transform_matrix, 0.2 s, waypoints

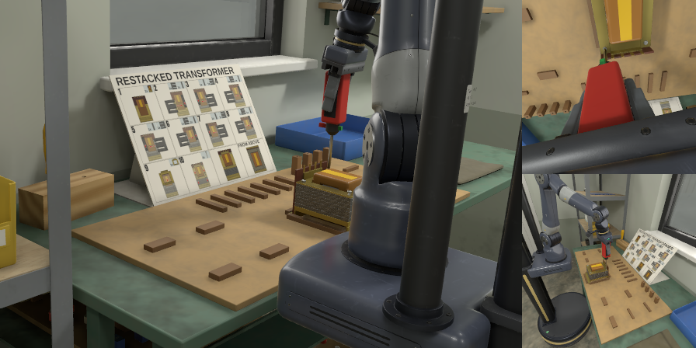R 382 -285 1124, 18 3 -98, -15 99 1, 42. Base. Camera -398 908 1375, 60 -75 -28, -77 -64 6
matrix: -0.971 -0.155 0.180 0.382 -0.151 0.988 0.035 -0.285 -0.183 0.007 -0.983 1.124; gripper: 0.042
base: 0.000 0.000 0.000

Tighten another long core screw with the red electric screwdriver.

matrix: -0.973 -0.161 0.167 0.381 -0.157 0.987 0.035 -0.285 -0.171 0.008 -0.985 1.119; gripper: 0.032
